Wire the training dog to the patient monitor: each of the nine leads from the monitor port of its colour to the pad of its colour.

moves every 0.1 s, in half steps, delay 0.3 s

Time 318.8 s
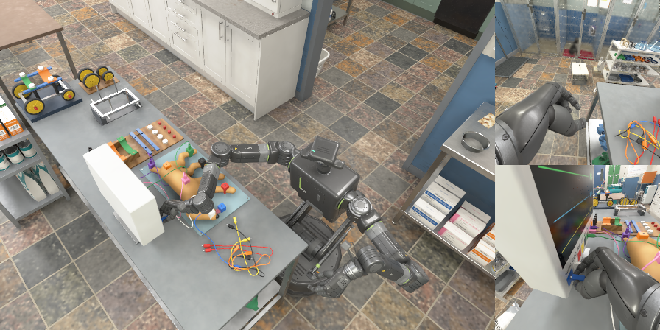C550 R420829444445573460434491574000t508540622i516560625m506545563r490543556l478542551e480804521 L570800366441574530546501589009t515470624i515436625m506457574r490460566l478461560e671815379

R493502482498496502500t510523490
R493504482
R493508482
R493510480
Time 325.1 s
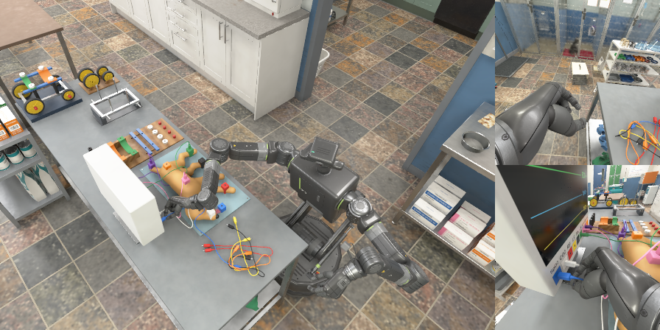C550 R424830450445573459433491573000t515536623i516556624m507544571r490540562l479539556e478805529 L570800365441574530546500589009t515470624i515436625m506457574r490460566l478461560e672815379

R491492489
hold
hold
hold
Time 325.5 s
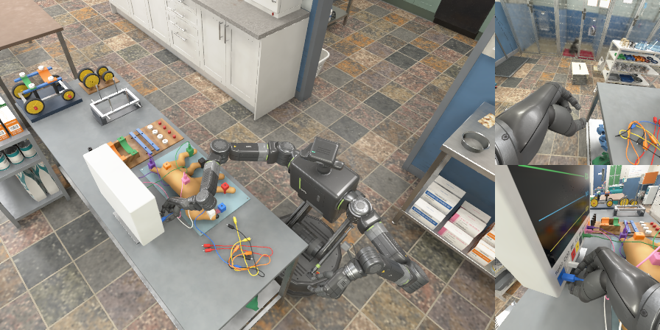C550 R422830448445573459433491573010t515529624i515564625m506544574r490540566l479539559e479805526 L570800365441574530546500589009t515470624i515436625m506457574r490460566l478461560e672815379

R517470517498494500500 L487512509500512500500
R534444532498488500500 L471526514500526500500
R539436540500478498500 L463536518502534500500
R534448536500468496500 L463534520502534502500
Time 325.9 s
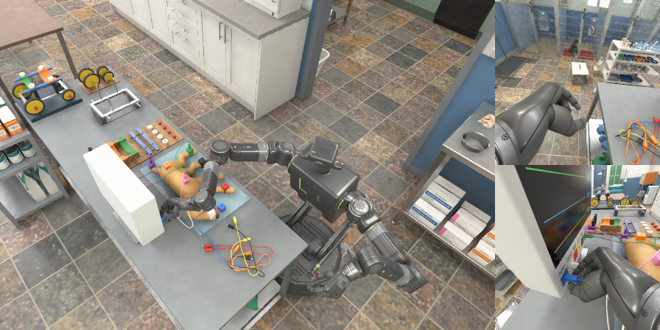C550 R422829447445573459433491573010t515529624i516564625m506544574r490540566l479539559e479805525 L570800365441574531546500589009t515470624i515436625m506457574r490460566l478461560e672815379

R532456534500462496500 L461536521502534502500
R532458532500462498500 L461536521500532500500
R534462532500462498500 L461536519500532500500
R538462532500462496500 L463534518502534500500
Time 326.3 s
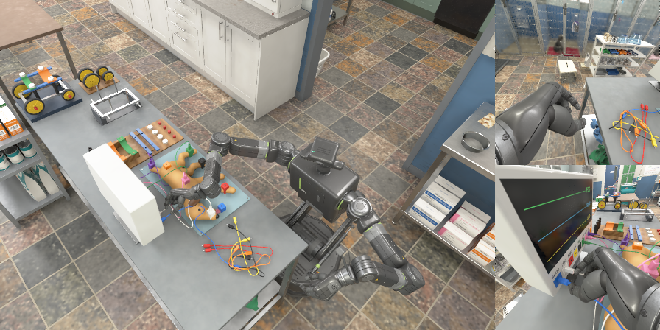C550 R428820452451573453425491566010t515529624i516564625m506544574r490540566l479539559e479801537 L565806368447574541561500580009t515470624i515436625m506457574r490460566l478461560e668818377

R542464531500462496500 L463534518502534502500
R542468531500462496500 L465534518500532502500
R544472531500462498500 L477522514500520500500
R544474531500462498500
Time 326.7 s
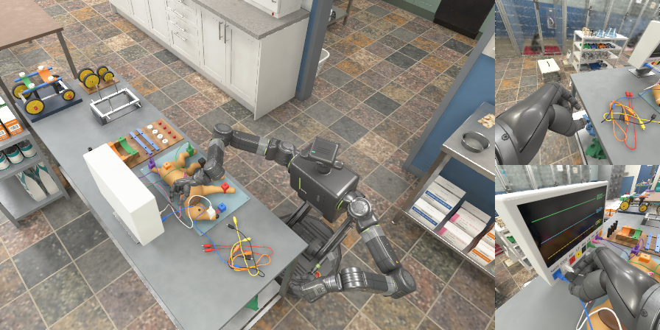C550 R436811459468574441409493541010t515529624i516564625m506544574r490540566l479539559e481801552 L557814372459573554579499561009t515470624i515436625m506457574r490460566l478461560e660823375

R546476531500462496500
R548478529500462496500
R550482527498460496500
R548486527500462496500
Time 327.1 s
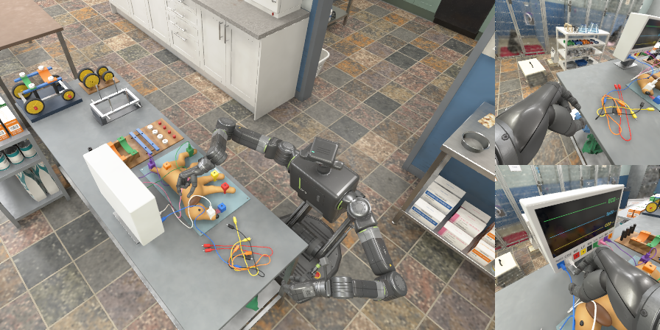C550 R445806464486575435401495516010t515529624i516564625m506544574r490540566l479539559e484802565 L552819375467573560587499548009t515470624i515436625m506457574r490460566l478461560e654826374

R548486529500462496500
R550488527500462498500
R546488523500466498500
R537492520500472498500
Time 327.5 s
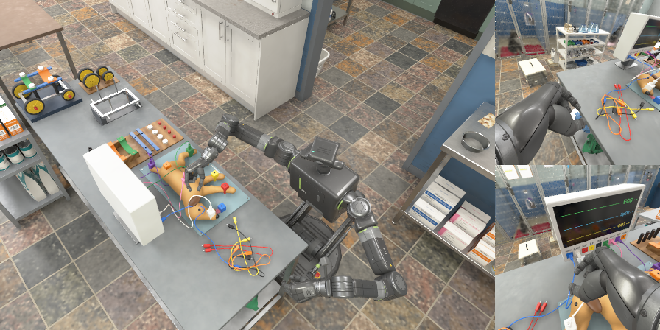C550 R455802470505575434401498489010t515529624i516564625m506544574r490540566l479539559e489805574 L552819375467573560587499549009t515470624i515436625m506457574r490460566l478461560e654826374

R527494514500480498500
R517496509500486498500
R508496505
hold
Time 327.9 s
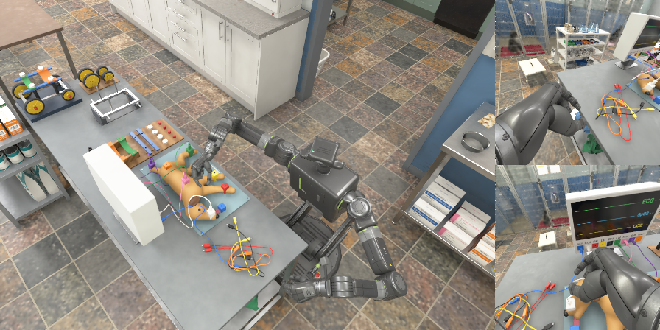C550 R465800475522574437406499466010t515529624i516564625m506544574r490540566l479539559e492806580 L552819375467573560587499549009t515470624i515436625m506457574r490460566l478461560e654826374

R502498502
hold
hold
hold
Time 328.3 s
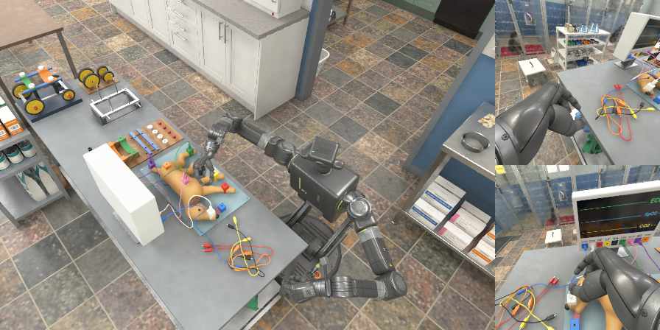C550 R467800476526574438408500461010t515529624i516564625m506544574r490540566l479539559e493807581 L552819375467573560587499549009t515470624i515436625m506457574r490460566l478461560e654826374

R502498500
R504498500
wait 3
B500500496
B500500483
B500501464
B500501448
